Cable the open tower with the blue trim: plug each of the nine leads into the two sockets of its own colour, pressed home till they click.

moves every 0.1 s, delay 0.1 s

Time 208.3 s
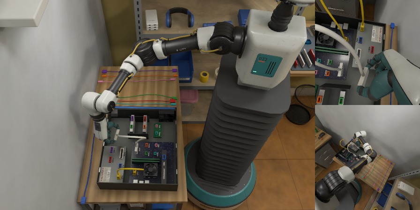C554 R453765407543585531476544414029t517517624i517577626m506545563r490543556l478541551e489700473

R501478477474487496500
R501483479475490498500
R503496485481494500500
R506507491489496501500
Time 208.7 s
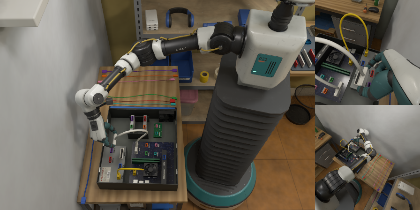C554 R453757396544589508496511401029t517517624i517577626m506545563r490543556l478541551e488698471

R506508496495498500500
R504502498
hold
R502499501
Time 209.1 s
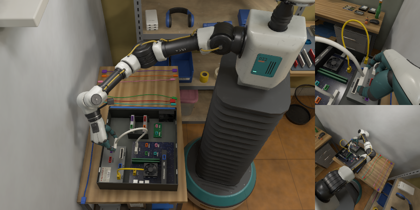C554 R454760393544590499499500400029t517517624i517577626m506545563r490543556l478541551e489700470

R501500501
R501507501500501499500
R502516501
R502521500500501498500
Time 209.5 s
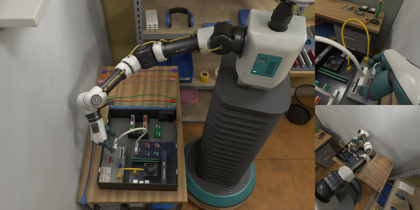C554 R454761394545589499499500400029t517517624i517577626m506545563r490543556l478541551e489701470

R502522500500500498500
R501522500500500498500
R502521500500500498500
R502515500
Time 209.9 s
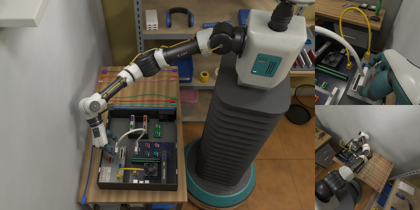C554 R453771394547588499498500400029t517517624i517577626m506545563r490543556l478541551e492709463

R502507500
R502501501
hold
hold
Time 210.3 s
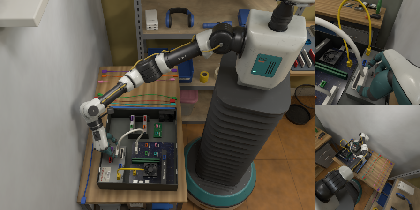C554 R453776393549587499498500400029t517517624i517577626m506545563r490543556l478541551e493711459

hold
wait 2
R503497502
hold
hold
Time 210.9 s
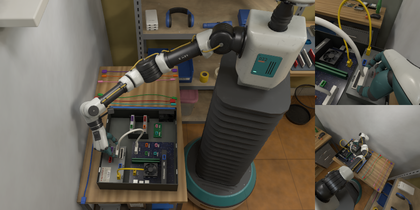C554 R454776394548587499498500400029t517517624i517577626m506545563r490543556l478541551e493711459

hold
R512498499
R521499498
R519499499
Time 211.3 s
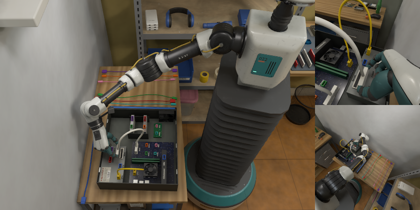C554 R455776394548587499498500400029t517517624i517577626m506545563r490543556l478541551e493711462

R509498500
hold
hold
hold
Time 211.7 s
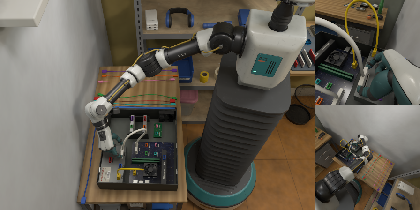C554 R459776393548588499498500400029t517517624i517577626m506545563r490543556l478541551e493711467

hold
R502499500
R502500501
R501502501
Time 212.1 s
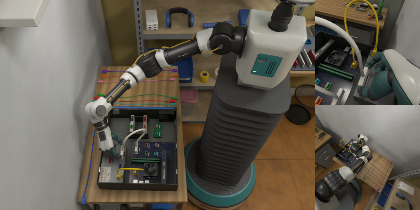C554 R459776393548587499498500400029t517517624i517577626m506545563r490543556l478541551e493711467

R501503501
R501504500
R501504500
R499504500
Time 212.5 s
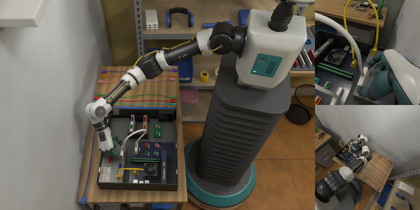C554 R459778393549587499498500400029t518517624i517577626m506545563r490543556l478541551e494712465

R497504501
R497504501
R498504501t499533491
R499504500
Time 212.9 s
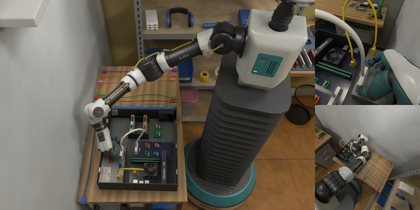C554 R457778393549587499498500400029t519516624i517577626m506545563r490543556l478541551e494713462

hold
R501504501
hold
hold
R501506501t499538488i502462487
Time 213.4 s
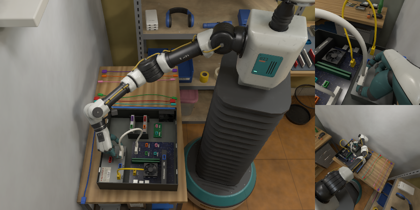C554 R457778393549587499498499400029t519517624i518577626m506545563r490543556l478541551e494713461

R501508501t499539487i503461486
R502509501i498461485
R503510501t498540487i496462486
R503511501
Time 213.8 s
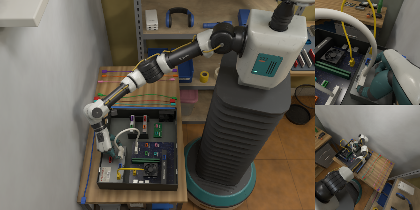C554 R457779393549587498498499400029t518517624i517577625m506545563r490543556l478541551e494713460

R504512501
R505513501
R505515501
hold
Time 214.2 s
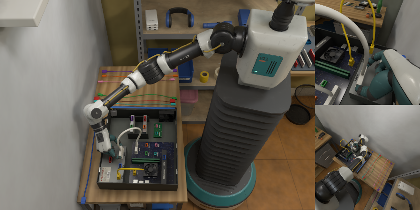C554 R456780393549587498497499400029t521517624i523577626m506545563r490543556l478541551e495714458

hold
hold
hold
hold
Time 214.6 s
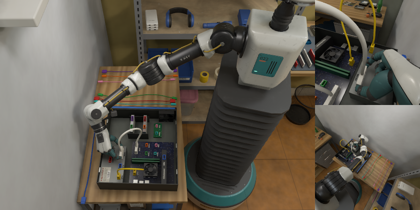C554 R456781393549587498497499400029t522517624i524577626m506545563r490543556l478541551e495714457

hold
R504506502
R504502501
R504500501
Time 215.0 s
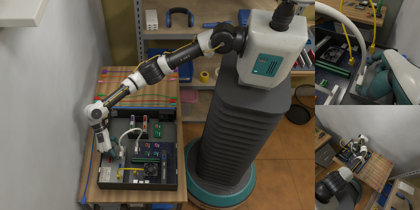C554 R456781393549587498498499400029t521517624i523577626m506545563r490543556l478541551e495714458

R504498501t499530492i497468490
R504498501t500511498i498490498
R503498501t501499500i501501500
Rt501497500i502503500
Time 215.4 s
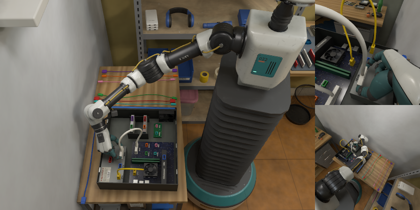C554 R457780393549587499498500400030t520516624i521578626m506545563r490543556l478541551e495714461

Rt501495500i502504501
Rt498492500i498507500m500499505r500498504l500499502
Rt496495500i494506500m500499506r500499503l500498505
Rt496498500i495501499m500500506r500498506l500499504
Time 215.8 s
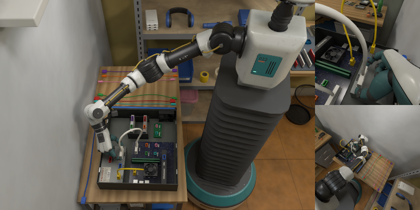C554 R457780394548587499498500400040t520509624i522584626m506544566r490542558l478541552e495714461

Rt497501500i496498499m500500506r500499504
R502495501i497498500m500500505r500500504l501500502
R502490501t499501500r500500502
R501485501i499500500m500500502r500500502l500500502
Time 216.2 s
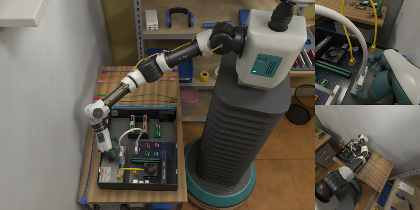C554 R457780394548588499498500400040t516509624i516584626m506544573r490541563l478540557e495713461

R501481499r500500502l500500502
R498476493r500500502
R494471486
R491468482r500499501
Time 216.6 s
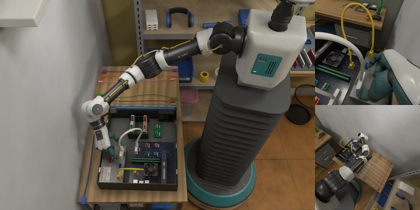C554 R456772392548588499498500400039t515510624i515584625m506544574r490541565l478540559e493710464

R492471483l501499501
R496481489
hold
hold
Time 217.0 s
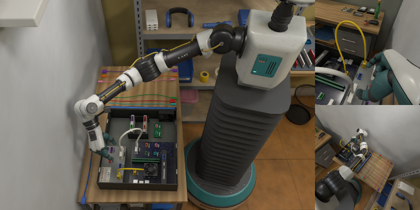C554 R453763386548587499498500400039t515510624i515584625m506544574r490540566l479539560e492708457

hold
hold
R501496495499498505500t500506500i500494500
R501495487497496510500t500512500i500488500
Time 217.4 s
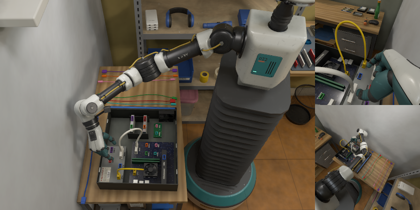C554 R453763386548588499498500400039t515510624i515584625m506544574r490540566l479539560e492708457

R502493478494493516500i500488500
R502490471492490520500t500510500i500488500
R502485466490488524500t500509500i500495500
R503481463489488526500t500508500i500495500
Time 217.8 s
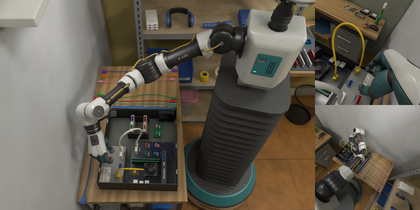C554 R452760376526596495511492401018t515523624i515569626m506544574r490540566l479539560e493710456

R505477462488488526500t500503500i500496500
R507473461487488526500t500502499i500496499
R509468462486489526500t501514496i502485496m500500498r500500498l500501498
R511464464485489526500t500506499i500494499m500500499r500500499l500500499
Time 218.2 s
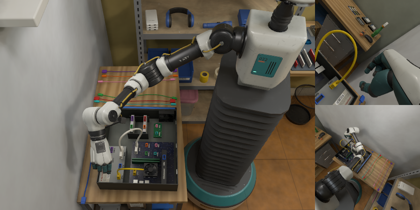C554 R452751360492598479532483407010t515529624i516564625m506544574r490540566l479539560e495713454

R513460466484489526500t501512496i502488496m500500497r500500498l500501498
R515456467484490526500t499493502i498508502m500500501r500500501l500500501
R519453470484491525500
R522450472483491525500i498510503
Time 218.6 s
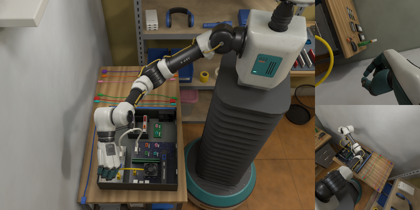C554 R456734344464582456553479418001t516535623i516558624m507544573r490540565l479539559e496716453

R524447475482491525500
R526445478482492524500
R527446484483493522500
R527450489484494520500
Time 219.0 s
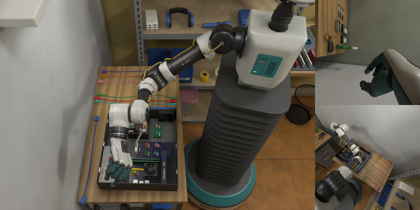C554 R465712334447552433569481430009t515530624i515564626m507544574r490540566l479539559e499719451

R522460493487496516500
R516471496491497511500
R509484498495498505500
hold
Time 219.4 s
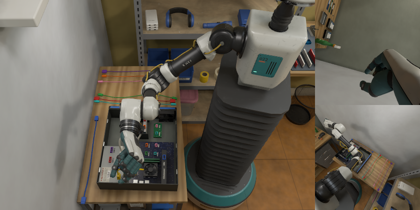C554 R473696331443529423576485437009t515529624i515564626m507544574r490540566l479539559e500720450

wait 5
R502499500
hold
hold
hold
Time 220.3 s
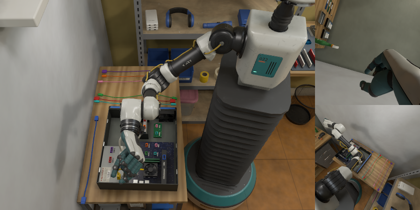C554 R473696330443528423576484438009t515529624i515564626m507544574r490540566l479539559e500721450

B500500497
B499499489
B497498478
B496497465
B494496454
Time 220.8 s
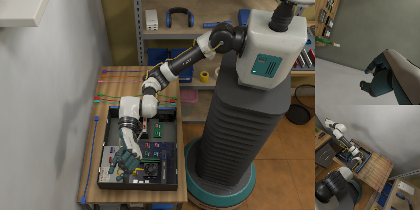C554 R469696334441529425575484435009t515529624i515564626m507544574r490540566l479539559e500721453

B493495444
B492494435
B492494428
B491494423
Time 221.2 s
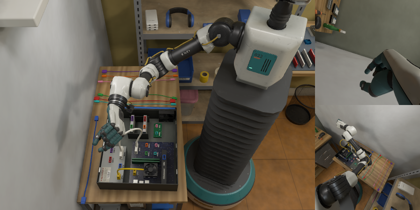C554 R452696361430528435564484425009t515529624i515564626m507544574r490540566l479539559e500720474

B490494419
B489493418
B490493419
B490494422
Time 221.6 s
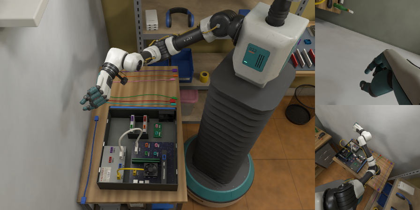C554 R434696404417529452545484412009t515529624i515564626m507544574r490540566l479539559e507721502

B491494427
B492495433
B493495441
B494496451
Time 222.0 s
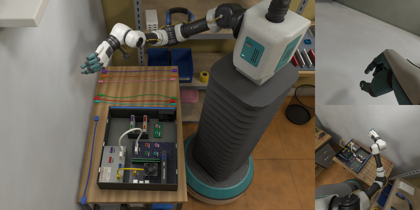C554 R426696448409528471525484405009t515529624i515564626m507544574r490540566l479539559e519721528

B495496461
B497498473
B498499485
hold
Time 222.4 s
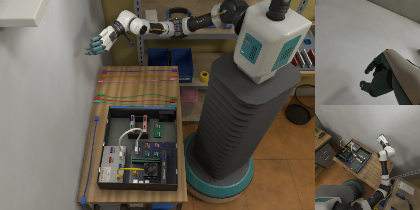C554 R427696472406528482514484402009t515529624i515564626m507544574r490540566l479539559e528721541

hold
hold
hold
hold
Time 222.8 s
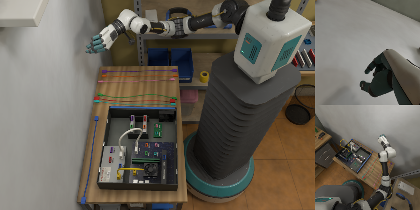C554 R427696473406528483513484402009t515529624i515564626m507544574r490540566l479539559e528721541

hold
hold
hold
R498507501500501499500
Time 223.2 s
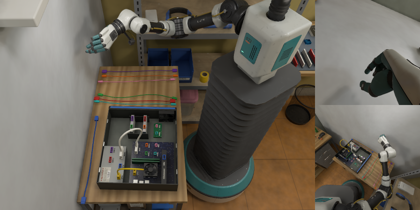C554 R426696474406528483513484402009t515529624i515564626m507544574r490540566l479539559e528721541

R494517504500503498500
R490530508500505496500
R488539510500506495500
R488549512500506494500
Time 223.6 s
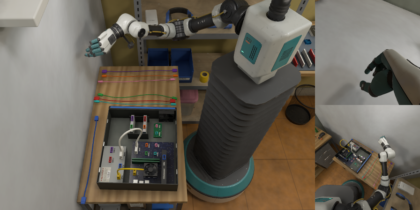C554 R423705476406532488507484402009t515529624i515564626m507544574r490540566l479539559e530723540

R489556514501507494500
R492558514502507494500
R496559514502507493500
R500559514502507493500
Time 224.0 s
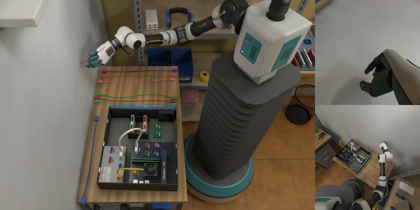C554 R419729482409541497497485401009t515529624i515564626m507544574r490540566l479539559e534729537

R503559513503506493500
R506558513503506493500
R509558513504506493500
R512558512504505494500
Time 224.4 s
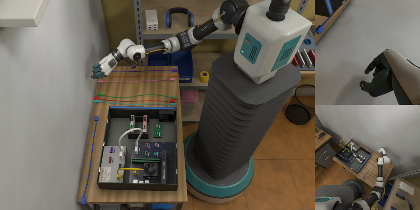C554 R420754489414550506487489401009t515529624i515564626m507544574r490540566l479539559e539734533

R514558512504504494500
R512553510503504495500
R509547508503503495500
R504534504
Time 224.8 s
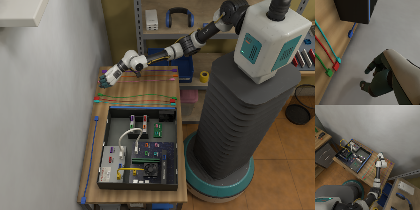C554 R424778494418556514480496402009t515529624i515564626m507544574r490540566l479539559e544739529

R499522501
R499511499
R500502499
hold
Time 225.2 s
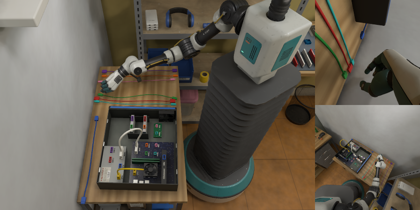C554 R424787495419557515480497402009t515529624i515564626m507544574r490540566l479539559e543740525

hold
hold
hold
R501497500
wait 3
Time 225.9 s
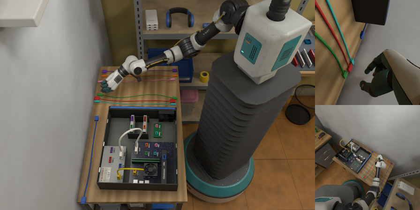C554 R424787495419557515480497402009t515529624i515564626m507544574r490540566l479539559e543740526

R500504500
R498511500
R497519500500501499500
R496522500
R497521500
